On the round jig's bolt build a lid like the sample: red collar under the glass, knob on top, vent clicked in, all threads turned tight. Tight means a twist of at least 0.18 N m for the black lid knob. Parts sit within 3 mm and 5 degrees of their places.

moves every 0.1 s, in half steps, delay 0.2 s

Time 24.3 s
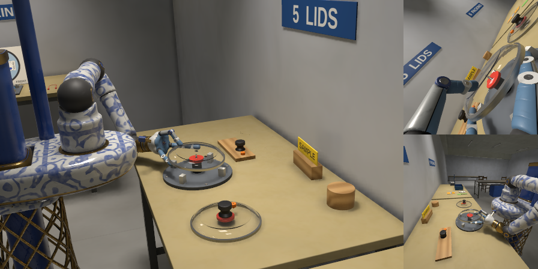C519 R472635618582481445516598490114t500508629i581550641m422549642e388573666

R501516498502500501500
R503518500502500504500
R501518498504500505500
R502516497504500505500
hold
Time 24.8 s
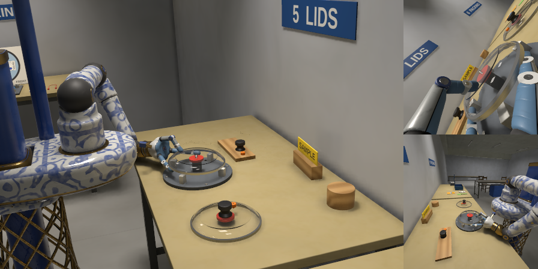C519 R472641618582483445514599491114t500508628i581549641m422549643e390577666

hold
R500500500
hold
R500500500t500502497i506503496m494503496
Rt500489500i515508487m484508487
Rt500487503i514505489m483506487
Rt500485505i508501493m484505487
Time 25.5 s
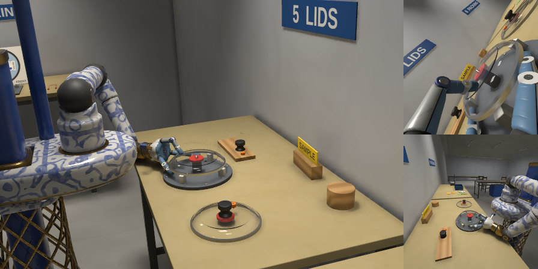C519 R472642617582484445513599491116t500508628i582551640m421551641e390578666

R500500500502500501500t500476513i506502494m493501494
Rt500472513i501500498m499499499
Rt500477510i499500500m499500499
Rt500489504
Rt500498501m496502496
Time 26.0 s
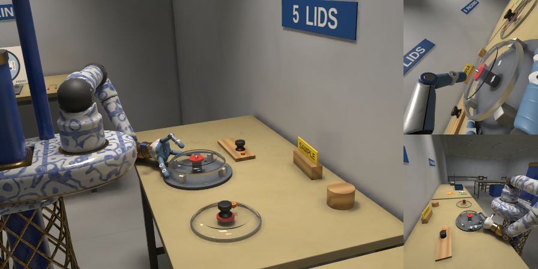C519 R472642617582486445512599492142t500477641i596556628m404556629e390577666

Rt500504498
Rt500502498m498501498
Rt500501498m501500500
Rt500501498m501500501
Rt500502498m502499502
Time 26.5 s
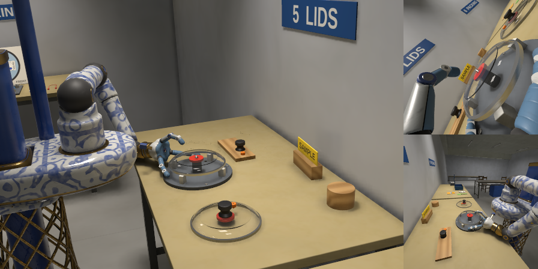C519 R472642617582486445512599492142t500469643i594555629m402557627e390577666

Rt500501498m502499502
Rt500501498
Rt500502498
Rt500504497
R491500505
R475502516t500502498
R463502525t500502498
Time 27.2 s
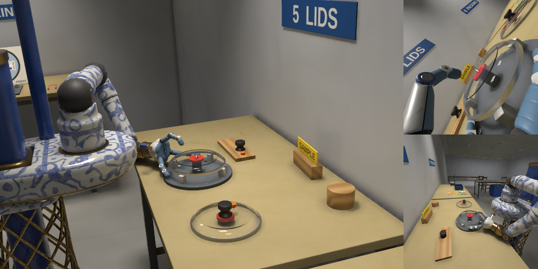C519 R472642617582486445512599492142t500473639i594555629m405555630e390577666

R462502526
R473502519
Rt500499501
R497500500
Rt500500499
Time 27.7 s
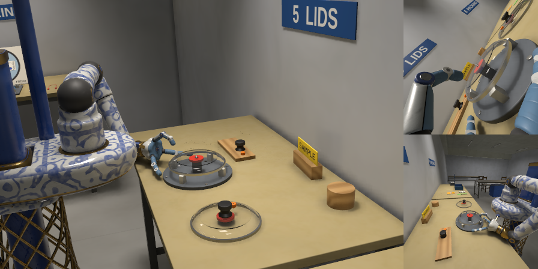C519 R464643623582486445512599492142t500476636i594555629m405555630e386575665

hold
R500488500502502501500t500459511i472483518m529483517
R499466502507504500500t500461511i467480517m534480517
R505446509521514499500t500472505i472483512
R518436519541530499500t500489500i483490503m516491503
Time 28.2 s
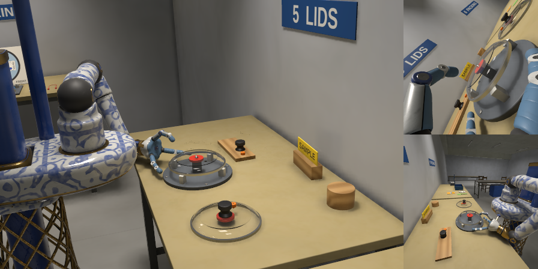C519 R464641623582487444511599493139t500454646i581547640m420547640e386574665

R536440525557542498500i487493501m512493501
R551454529564548496500t500497500i488493500m511494500
R561466532568550494500t500501500i489494500m510494500
R568476532569550495500t500505500i489494500m510494500
R572484531569548495500t500508500i489494500m510494500
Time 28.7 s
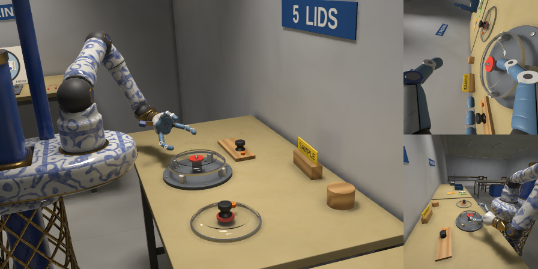C519 R472628629558517421518592533108t500435647i551530646m448530647e400547661

R575490530569546495500t500510500i489494500m510494500
R577492531569548495500t500510500i490494500m510494500
R580494531568548497500t500509500i490494500m510494500
R583498533568546497500t500508500i496497500m505497500
R587498534569546495500t500509500i496497500m505497500
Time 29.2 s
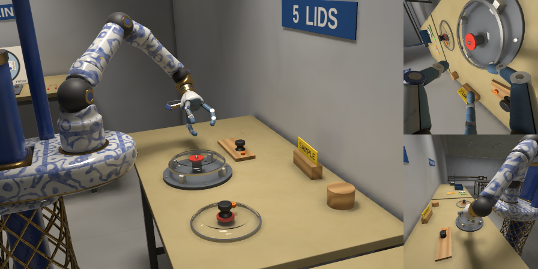C519 R491625638523567429547556568075t500448647i536521646m463522647e424532647

R595502538571548497500t500512500m504498500
R601508540571546497500t500501500i498499500m502499500
R599524538564542499500t500510497i485492495m515491495
R584542535553534500500t500504499i499500500m501499500
R559554525536524502500t500508498i494497498m507496498
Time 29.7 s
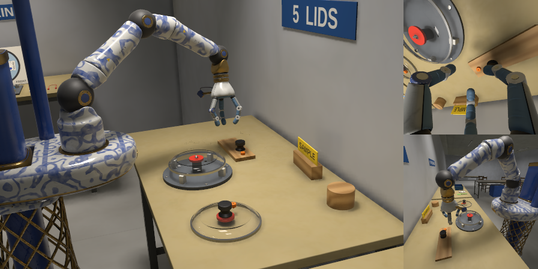C519 R516626649504597477579511561058t500459647i530517646m469518647e446530631

R527554514520512503500t500501501i507504502m494504502
R506542505509504502500
hold
R496506499502500501500
R497502500
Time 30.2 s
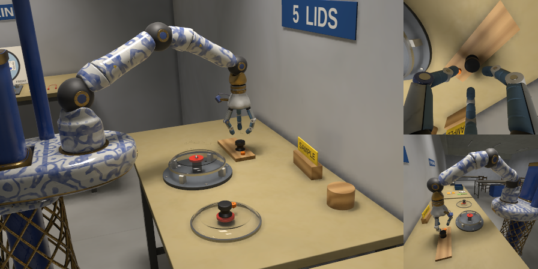C519 R527637654500600500587500548052t500465646i529517646m471517646e459540624

hold
hold
hold
R496518502
R495538506e501520516
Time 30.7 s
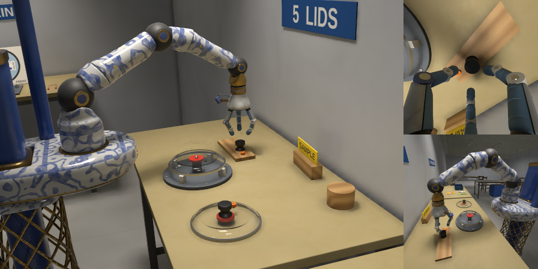C519 R527638654500600500587500548054t500465646i530518646m470517647e460541623

R498546506
R498542503
R498532499
R498522499
R500512500
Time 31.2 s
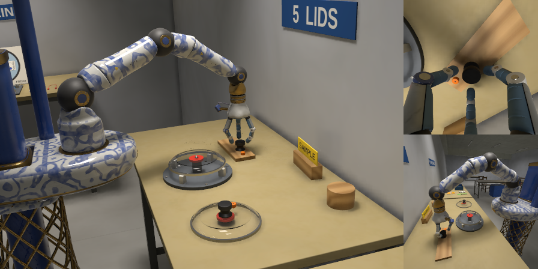C519 R526648655500600500587500548054t500465646i530518646m470517647e460546626

hold
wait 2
Rt500505500i496498500m504497500
hold
Rt500505500i496498500m504497500
Rt500504500i496498500m505497500
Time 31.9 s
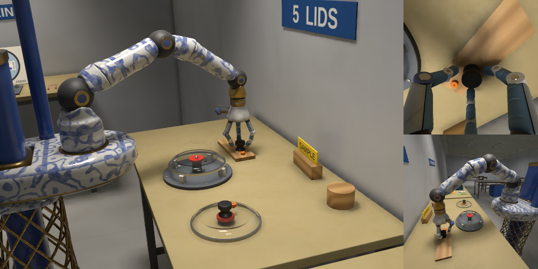C519 R526650655500600500587500548052t500467646i530517646m471517647e461547626

Rt500504500i496498500m505498500
Rt500504500i496498500m505498500
Rt500504500i496497500m505497500
Rt500504500i501500500m500500499
Rt500501499i497498499m504498498
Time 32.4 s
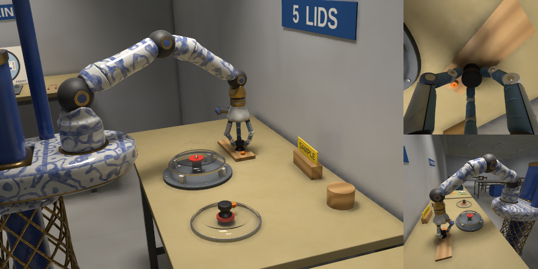C519 R526650655500600500587500548037t500474646i524514647m477513647e461547626

Rt500506497i490495496m510494495
Rt500511496i484491493m516491493
Rt500513495i483491492m518490492
R500494500t500512495m517491492
R500484500
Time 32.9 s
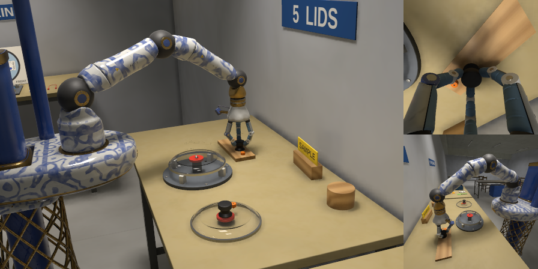C519 R526650655500600500587500548033t500476646i523513646m479512646e461547626

R500472500500498500500
R500458500500494500500
R495442494500478500500
R487426485500452500500
R474426472500430500500
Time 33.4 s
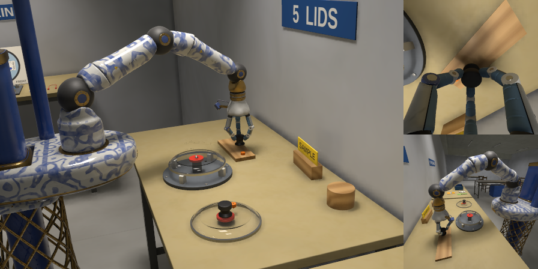C519 R526641655500600500584500555033t500477646i523513646m479512646e459541625

R460444457499418502500
R452466451499414502500
R452484448499414502500
R452494448499414502500
R453498449499414502500
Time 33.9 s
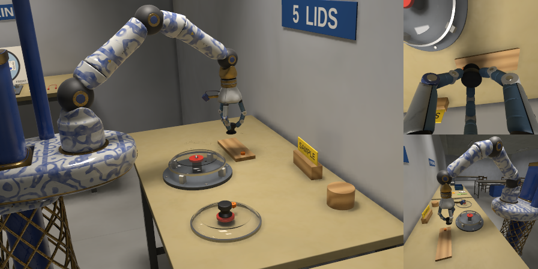C519 R517628645501600500532499595033t500477646i523513646m479512646e454526616

R453500449499412502500
R454500452499414502500
R454500452499414502500
R452498451500414503500
R452498448500414503500
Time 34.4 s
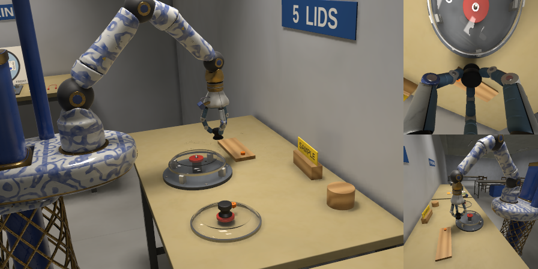C519 R504628632501600500454500589033t500477646i523513646m479512646e449515602

R450500444500414500500
R447502444500416500500
R444504442499422502500e471478462
R453510449499438502500
R467518464499456502500
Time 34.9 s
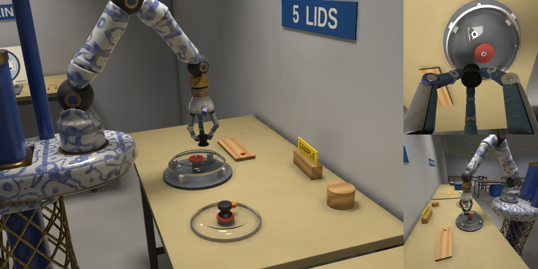C519 R490629617501600500404501529033t500477646i523513646m479512646e443507589

R480518480499474502500
R492510491
R497502498500498500500
Ri483492493m517492493
hold
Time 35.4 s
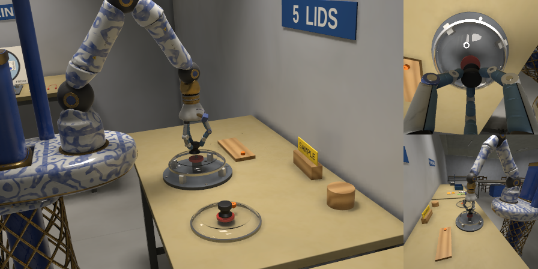C519 R484632610500600500400500500033t500477646i523513646m479512646e441505584

R504504501
R508514499
R510520497
R506520499
R502514501
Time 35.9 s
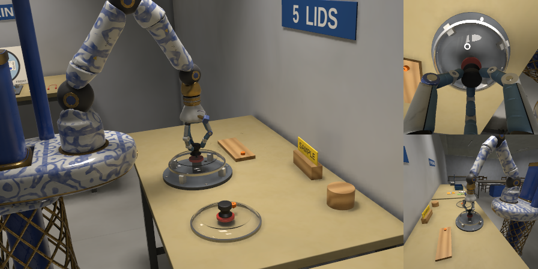C519 R485634610500600500400500500033t500477646i522513646m479512646e442506584

hold
hold
R500506500500516500500
R500506500500538500500
R500506500500570500500
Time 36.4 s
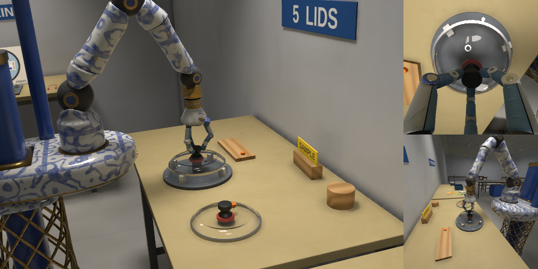C519 R485636610500600500400500501033t500477645i522514646m479513646e444507585

R500506500500598500500
R500506500500612500500
R502506501500612500500
R500506503500612500500
R502506501500614500500
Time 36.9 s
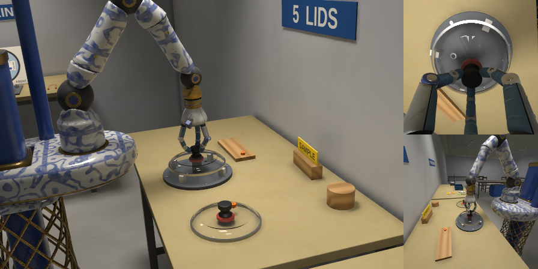C519 R485636610500600500430500571033t500477645i523513646m479513646e443507590

R502506501500614500500i482493493
R500506503500614500500e491504541
R500506503500614500500
R500504503500614500500
R502504501500612500500
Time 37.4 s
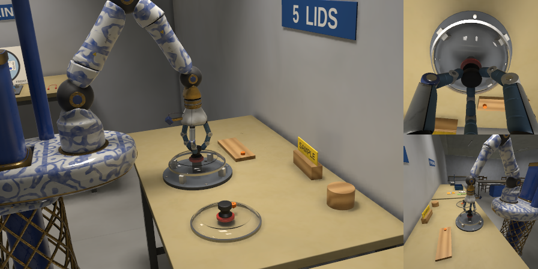C519 R485636610500600500527499596033t500476646i523512646m480512646e440507598

R503506502500614500500
R503504502500614500500i481494493
R503504502500614500500
R503504502498614499500
R503504502498614499500
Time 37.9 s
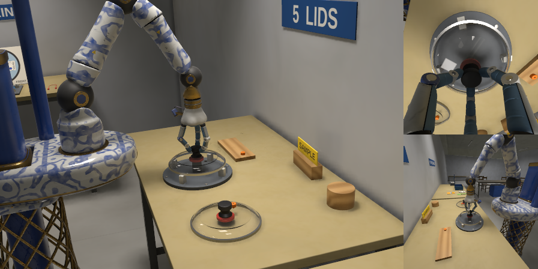C519 R485636610500600500597500525033t500476646i522513646m479512646e437508606

R503504502501614498500
R504504501501614498500e491514541
R504504501498612499500
R503504502498614499500
R504504501500614497500
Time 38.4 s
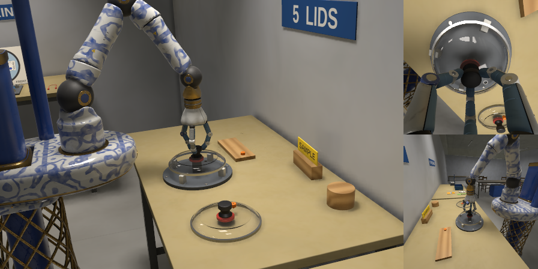C519 R485636610499600500570501429033t500476646i522513646m478511646e435510616

R503504500501614498500i484492492
R503504500501612498500
R504504501500614497500
R504502501498614499500
R504502501498608499500e490530543
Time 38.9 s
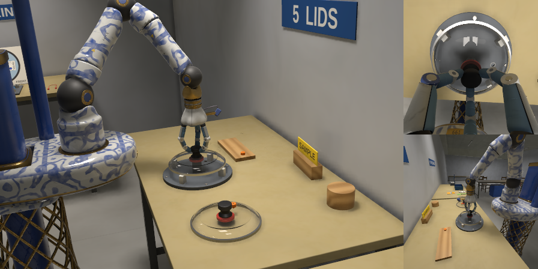C519 R485636610500600500473500404033t500477646i521513646m478511646e432514626

R503502500500590497500
R503502500501564498500
R503502500501534498500
Rm519493492
hold
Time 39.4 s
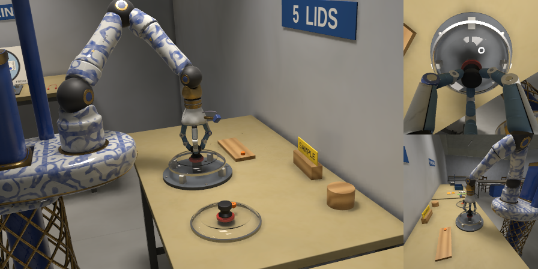C519 R485636610499600500413500451033t500477645i521514646m478512647e429520635

R503502500500502500500
hold
hold
Rt500508497i487493495m514494495
R503502500500498497500t500503499i496497498m505498498
R503502500500494497500t500499500i501500500m499500500
